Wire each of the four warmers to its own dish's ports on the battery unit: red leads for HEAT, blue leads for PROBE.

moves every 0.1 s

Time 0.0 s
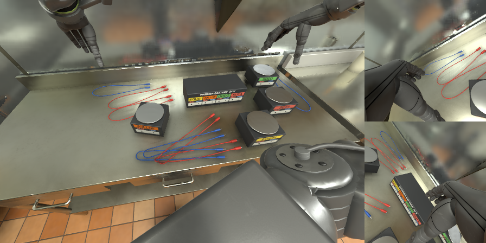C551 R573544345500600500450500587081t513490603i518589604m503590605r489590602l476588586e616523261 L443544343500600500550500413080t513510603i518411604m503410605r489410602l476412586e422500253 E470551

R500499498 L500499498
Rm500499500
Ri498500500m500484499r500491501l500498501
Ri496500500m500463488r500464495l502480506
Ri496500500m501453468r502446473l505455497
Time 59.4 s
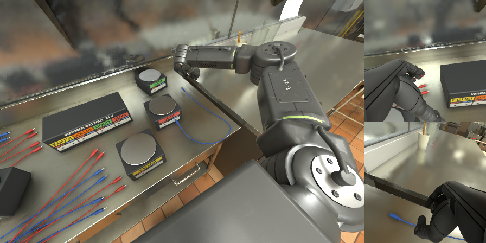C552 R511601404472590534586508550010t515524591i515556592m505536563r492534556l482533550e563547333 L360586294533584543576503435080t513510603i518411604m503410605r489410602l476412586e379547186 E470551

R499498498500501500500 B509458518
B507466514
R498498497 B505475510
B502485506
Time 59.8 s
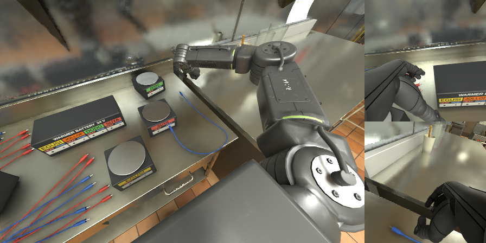C552 R511601404472590534587508549010t515524591i515556592m505536563r492534556l482533550e563547333 L360586294533584543576503435080t513510603i518411604m503410605r489410602l476412586e379547185 E470551

hold
hold
hold
hold
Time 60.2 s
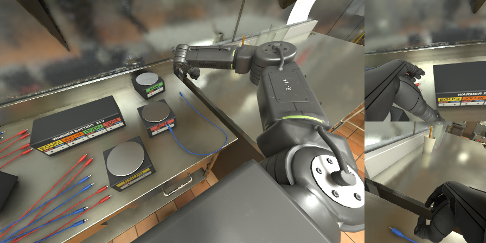C551 R512600404472590535587508549010t515524591i515556592m505536563r492534556l482533550e564547334 L361586294534584543576503435080t513510603i518411604m503410605r489410602l476412586e380547186 E470551

hold
hold
hold
hold
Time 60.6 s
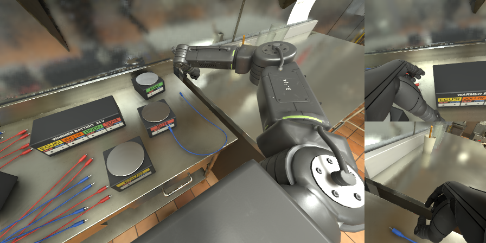C552 R512601404472590534587508549010t515524591i515556592m505536563r492534556l482533550e564547333 L361586294534584543576503435080t513510603i518411604m503410605r489410602l476412586e380547186 E470551

hold
hold
hold
R493511504501503500500e482500504
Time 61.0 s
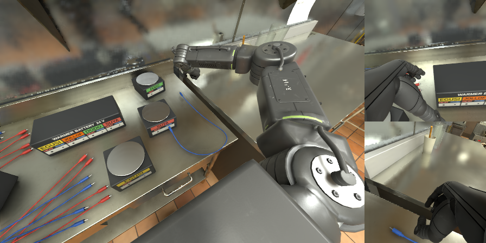C551 R512600404472590535587508549010t515524591i515556592m505536563r492534556l482533550e564547333 L361586294534584543576503435080t513510603i518411604m503410605r489410602l476412586e380547186 E470551

R485524509501506499500e465502506
R479542512502508499500e451508507
R479555512503508499500e448522506 Le499501502
R484560510503506499500e455532503
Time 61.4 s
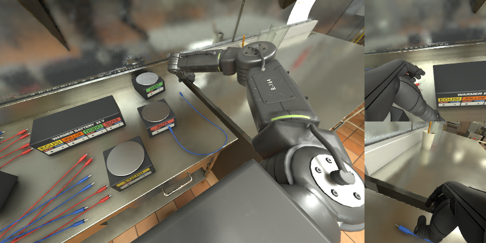C551 R507609407475590537590507544010t515524591i515556592m505536563r492534556l482533550e552549336 L361586294534584543576503435080t513510603i518411604m503410605r489410602l476412586e380547186 E470551

R490559506e464533500
R496550502501502500500e475531498
R499539500e482528498
R501525499
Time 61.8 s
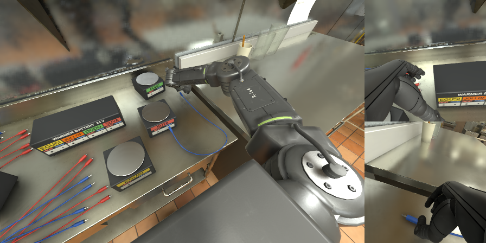C552 R504628410478589539592505540010t515524591i515556592m505536563r492534556l482533550e543559335 L361586294534584543576503435080t513510603i518411604m503410605r489410602l476412586e380547186 E470551

hold
hold
hold
hold
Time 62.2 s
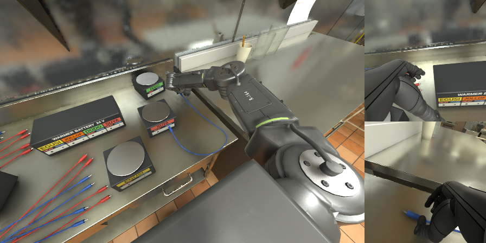C551 R504632410478589540592505540010t515524591i515556592m505536563r492534556l482533550e542561335 L361586294534584543576503435080t513510603i518411604m503410605r489410602l476412586e380547186 E470551

hold
R499505503500499500500
R498511506500498500500
R497517507500497500500
R498520505
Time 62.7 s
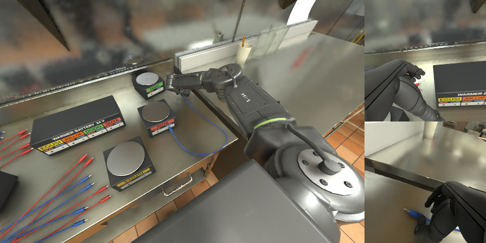C551 R503634411477589539591505541010t515524591i515556592m505536563r492534556l482533550e540564335 L361586294534584543576503435080t513510603i518411604m503410605r489410602l476412586e380547186 E470551

R499519503
R500515501
R501510499
hold
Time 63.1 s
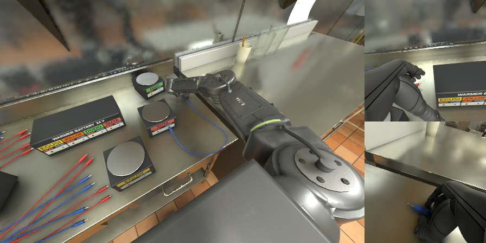C552 R502639412477589539590505542010t515524591i515556592m505536563r492534556l482533550e537568334 L361586294534584543576503435080t513510603i518411604m503410605r489410602l476412586e380547186 E470551

hold
R501502499i499500501
hold
hold
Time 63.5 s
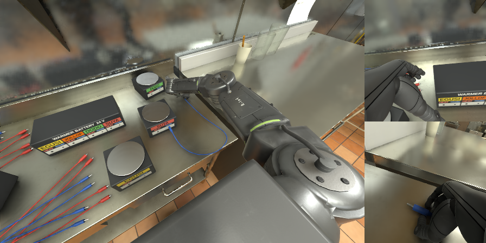C551 R502640413477589539590505542009t515524591i515555591m505536563r492534556l482533550e537568334 L361586294534584543576503435080t513510603i518411604m503410605r489410602l476412586e380547186 E470551

hold
R501501499t500504500i500497501
R501500499t500505500i500496501
hold
Ri500495500
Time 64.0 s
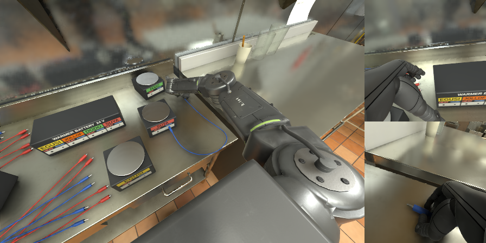C551 R502640413477589539590505542004t515528591i515552591m505536562r492534556l482533550e537568334 L361586294534584543576503435080t513510603i518411604m503410605r489410602l476412586e380547186 E470551

R501498499i501495500
R501494499t500501500
R501487499t500498500i500499500
R501479499t500502498i500498498m500500499r500500499l500500499
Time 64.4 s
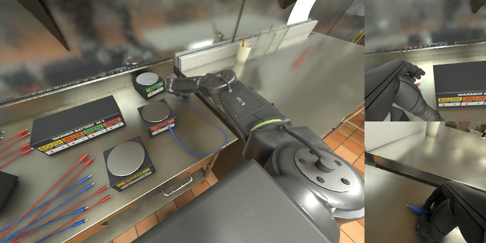C552 R502638412477589539590505542002t515528591i516549592m505536562r492534556l482533550e538567334 L361586294534584543576503435080t513510603i518411604m503410605r489410602l476412586e380547186 E470551

R501472498t501506496i501495496m501500497r500500497l500500498
R501470498l501500498
R502476499t500503499i500498499m500500497l501500498
Ri500498500m500500497r500500498l501500498
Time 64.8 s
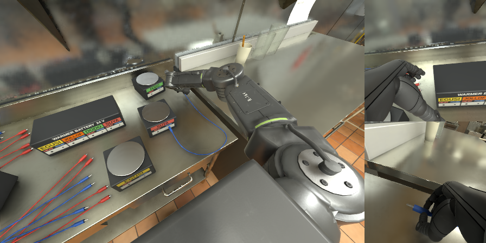C551 R502630412477589539590505542000t515529589i516548590m506536559r492534553l483533548e541562335 L361586294534584543576503435080t513510603i518411604m503410605r489410602l476412586e380547186 E470551

Rr500500498l500500498
R501498499i501497499m500500497r500500498l500500498
Rt501503499i501496499r500500498
R501499499
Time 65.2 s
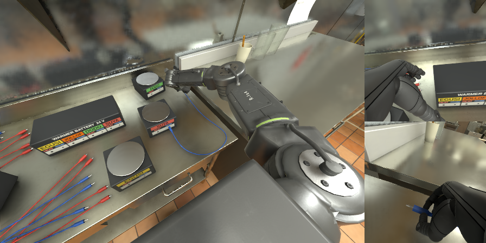C552 R502629412477589539590505542001t514529590i516548591m505536556r492534551l483533546e541561335 L361586294534584543576503435080t513510603i518411604m503410605r489410602l476412586e380547186 E470551

R502497498501499501500t501504499i500496498m500501499r500501499l500501499
R505487494502495504500i500496498m500501499r499501499e519485502
R509474488503490507500t501505499i501495498m500501498r499501498l500501499e540476502
R514460479503484512500t501506498l500501499
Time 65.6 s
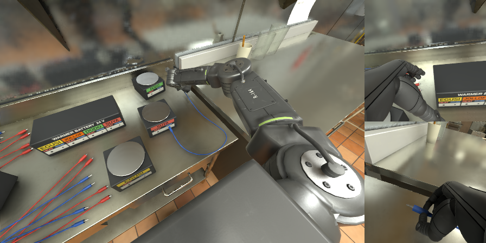C552 R503626411472588540588507546001t515529590i515548591m505537555r492534549l482534545e547557335 L361586294534584543576503435080t513510603i518411604m503410605r489410602l476412586e381547186 E470551

R519450471503479515500t501507497i501494497l500501499
R522445464501476518500t501508496i501493495m500500499r500501499l500501499
R524445460500474519500t501509496i501491495
R525446457498473519500t501509495r500501499l500500499
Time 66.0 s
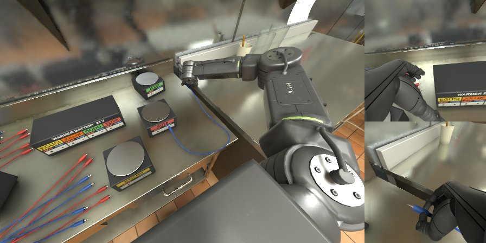C551 R508610401450580532573519565000t515530590i515547591m505538553r491535548l482535543e573549331 L361586294534584543576503435080t513510603i518411604m503410605r489410602l476412586e380547186 E470551

R525448456497472520500t501511495i502490494r500501499
R525450455496473520500
R526451454495473521500i502489494
R526451453496475521500
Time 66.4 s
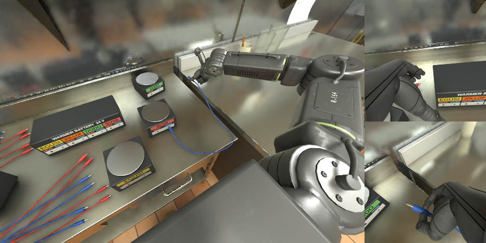C551 R515594387428568512546535581000t515530591i517548592m505537553r491536547l481535543e596549317 L361586294534584543576503435080t513510603i518411604m503410605r489410602l476412586e380547186 E470551

R526451452497476522500
R525450452498479523500
R525449452500481524500
R524447453503483524500e529521450
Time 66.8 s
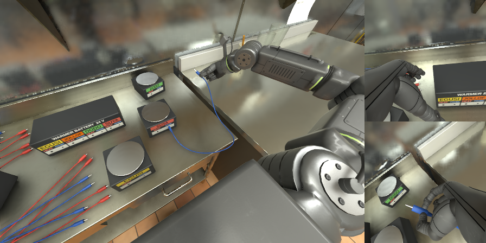C551 R521580373415552494521544587000t515530591i518547592m505537553r491536547l481535543e610553301 L360586295534584543576503435080t513510603i518411604m503410605r489410602l476412586e380547187 E470551

R522445454506485524500e525523452
R520443456509488524500
R518441458511491522500t503511494i500489493
R516438461512495518500
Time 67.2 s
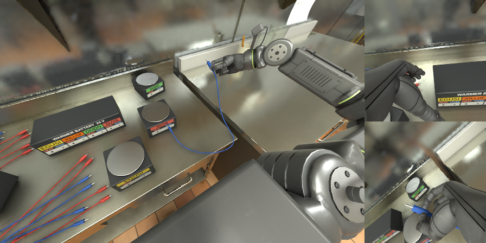C551 R528561358405528483495538592000t515530591i517547592m505537553r491536547l481535543e617560286 L360587295534584543576503435080t513510603i518411604m503410605r489410602l476412586e380547187 E470551

R513434464513498514500
R510431467513502509500e503511486
R507428471513505506500e501504496
R505426475513507503500e498496508
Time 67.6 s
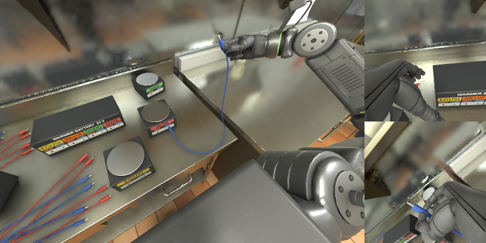C551 R531539348403519487492524597000t516530591i515547592m505537553r491536547l481535543e618564280 L360587295534584543576503435080t513510603i518411604m503410605r489410602l476412586e380547187 E470551

R502425480512508502500
R498424485511507502500
R495423490509506502500
R492423494507505502500
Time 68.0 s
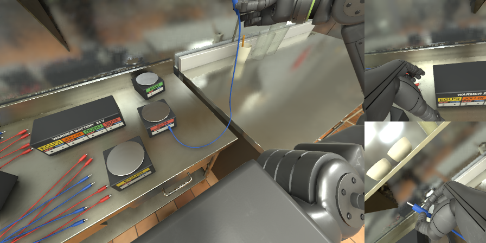C551 R531515343402519497500512599000t516530591i515547592m505537553r491536547l481535543e617558287 L360586295534584543576503435080t513510603i518411604m503410605r489410602l476412586e380547187 E470551

R490424498506504502500
R489429500505503502500
R489435502
R490447502502502501500
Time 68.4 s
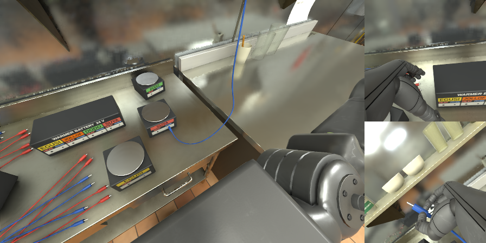C551 R528493343402518502503507600000t516530591i515547592m505537553r491536547l481535543e610546300 L360586295534584543576503435080t513510603i518411604m503410605r489410602l476412586e380547187 E470551

R492459501
R495475500501501501500
R498487499
hold
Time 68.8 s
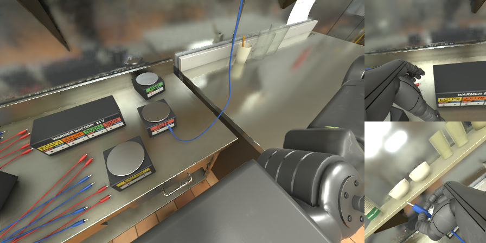C551 R526483344402518503504506600000t516530591i515547592m505537553r491536547l481535543e605539306 L360586295534584543576503435080t513510603i518411604m503410605r489410602l476412586e380547187 E470551

Rt500508496i502492495
Rt499505498i501495497
hold
hold
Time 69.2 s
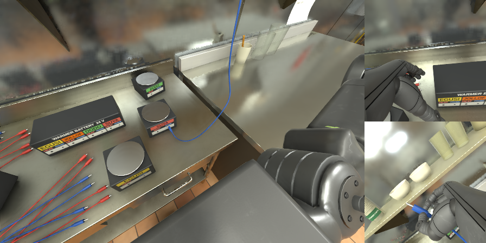C551 R526482344402517503504506600000t515529591i516547592m505537553r491536547l481535543e605539306 L360586295534584543576503435080t513510603i518411604m503410605r489410602l476412586e380547187 E470551

R490509508496501498500e498497502
R478520517491501496500e493494507
R464534526486502494500t501504498i501495497e487490512
R454546532481502492500m500500501r500500501l501500501
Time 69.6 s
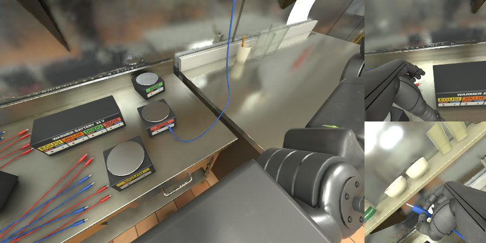C551 R520487348402520503505513599000t515529591i515547592m505537553r491536547l481535543e603538308 L360586295534584543576503435080t513510603i518411604m503410605r489410602l476412586e380547187 E470551

R450555534479503490500
R450561533479504488500t500506498i501494497
R452566529480506487500t500507497i501494496r500500499
R455570526480507486500i502493496m500500499l500500499
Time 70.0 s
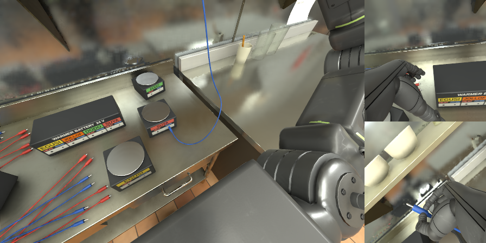C551 R505506359405532500512534593001t515529591i515547592m505537554r492536548l482535544e596535314 L361586295534584543576503435080t513510603i518411604m503410605r489410602l476412586e380547186 E470551

R459573523481508486500t501508496i502492495
R463576521482508485500t502509496i502491495e470497521
R467578518483509484500e470499520
R471580515485510484500e471496517
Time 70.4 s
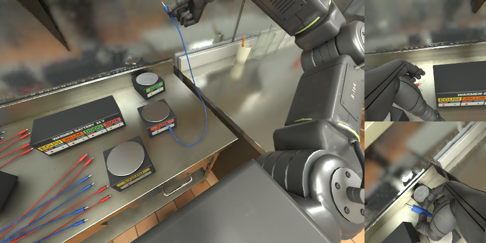C551 R493527366410545500524548584000t515529591i518547592m505537553r492536547l482535543e587534321 L361586295534584543576503435080t513510603i518411604m503410605r489410602l476412586e380547186 E470551

R476583511486510483500i499491494e470496516
R481584509487511482500e472493513
R488584506489511481500e470493513
R493583505490511481500e469492512
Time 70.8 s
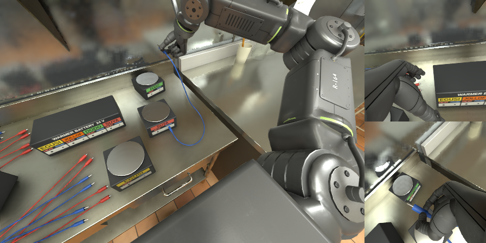C551 R485558371422562501545555571000t516529591i515547592m505537553r492536547l482535543e578533326 L361586294534584543576503435080t513510603i518411604m503410605r489410602l476412586e380547186 E470551

R498573503492510483500e471496511
R502560501495509485500e475498509
R503539500497506490500e482499506
R503520499e490498503
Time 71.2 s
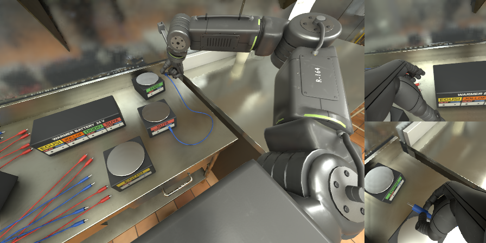C551 R485579371434575503560551562000t516529591i515547592m505537553r492536547l482535543e571532329 L361587294534584543576503435080t513510603i518411604m503410605r489410602l476412586e380547186 E470551

hold
Rt500506497i501494496
Rt500504498i501496497
Rm500500501r500500501l500500501
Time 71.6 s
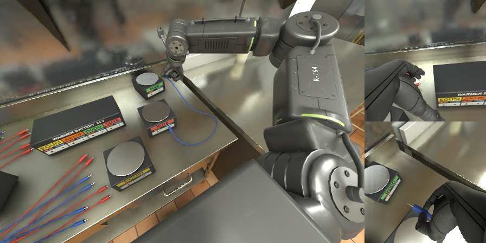C551 R485581372435576503562550561000t515529591i515547592m505537553r492536547l482535543e570531329 L361587294534584543576503435080t513510603i518411604m503410605r489410602l476412586e380547186 E470551

Ri501496498
B500505500
B500515500
B500525500
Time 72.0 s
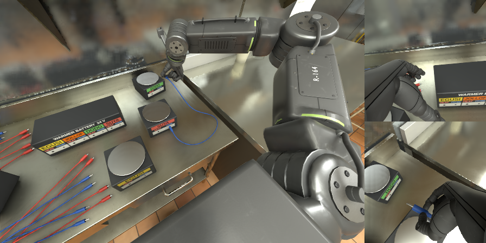C552 R485581371435576503562550561001t515529591i516548592m505537554r492536548l482535543e568531328 L360586294533584543576503435080t513510603i518411604m503410605r489410602l476412586e378547185 E470551

B500535500
B500544500
B501551500
B501556500
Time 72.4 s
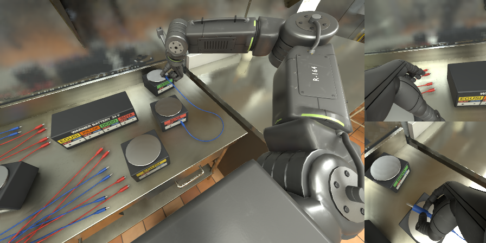C551 R485581371435576503562550561001t515529591i516548592m505537554r492536548l482535544e570531329 L360587294534584543576503435080t513510603i518411604m503410605r489410602l476412586e380547186 E470551

B500560500
B500563500
B500563500
B501561501
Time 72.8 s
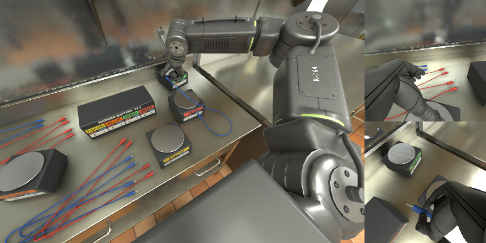C551 R485581372435576503562550561001t515529591i516548592m505537554r492536548l482535544e570531329 L361586294534584543576503435080t513510603i518411604m503410605r489410602l476412586e380547186 E470551

B501557501
B500552500
B500545500
R504500500500500500500 B500536500
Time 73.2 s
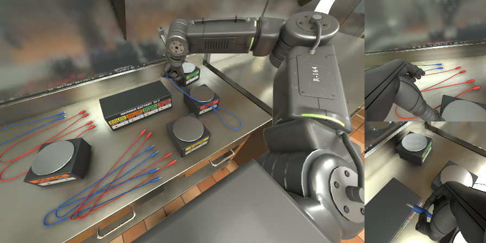C551 R486581372435576503562550561001t515529591i516548592m505537554r492536548l482535544e572532329 L361587295534584543576503435080t513510603i518411604m503410605r489410602l476412586e381547187 E470551

B500526500
B500516500
R504500501 B500507500
hold
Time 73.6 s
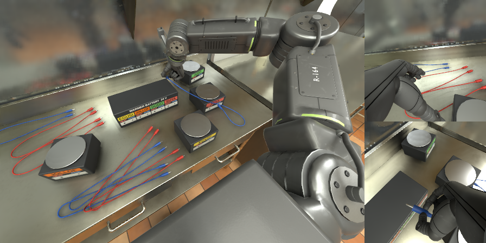C551 R486581372435576504562550561001t515529591i516548592m505537554r492536548l482535544e571532329 L361587295534584543576503435080t513510603i518411604m503410605r489410602l476412586e381547187 E470551

hold
hold
hold
hold
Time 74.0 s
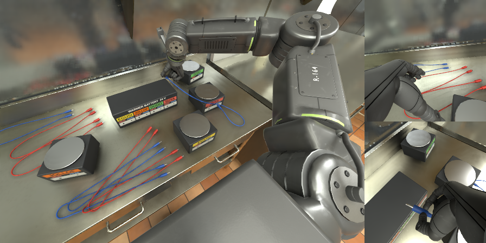C551 R485581372435576503562550561001t515529591i516548592m505537554r492536548l482535544e570531329 L361586294534584543576503435080t513510603i518411604m503410605r489410602l476412586e380547186 E470551

hold
hold
R503502500
R505517500499503496500
